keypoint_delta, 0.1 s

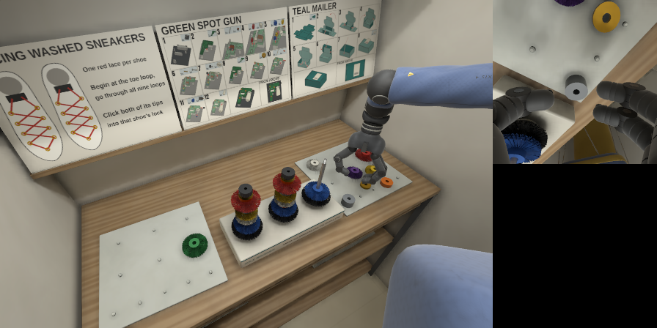R 375 640 605, -8 97 -23, 85 -5 -53, 45, tips 0 -35 158, 15 33 160, -15 33 160. Base. Camera 1542, -2 68 73, 100 2 0

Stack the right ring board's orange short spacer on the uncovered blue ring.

R542510504505503517517506520t500500500i500500500m500500500 B500500500
